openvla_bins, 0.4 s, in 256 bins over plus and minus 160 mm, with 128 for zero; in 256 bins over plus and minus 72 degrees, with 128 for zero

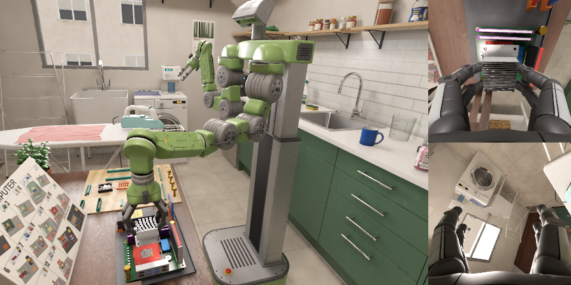R -173 -473 1715, -47 34 81, -56 59 -58, 126, tips 18 -74 147, 18 74 147, -18 74 147, -18 -74 147. L -201 245 756, -4 94 34, 93 -9 34, 54, tips 18 35 146, 18 -35 146, -18 -35 146, -18 35 146. Base. Camera 1381, 4 -94 -34

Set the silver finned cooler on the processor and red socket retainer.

128 128 128 128 128 128 255 128 128 128 128 128 128 128 128 128 128 128 128 125 157 138 128 129 127 78 128 128 128 128 128 128 128 128 128 128 128 128 128 128 128
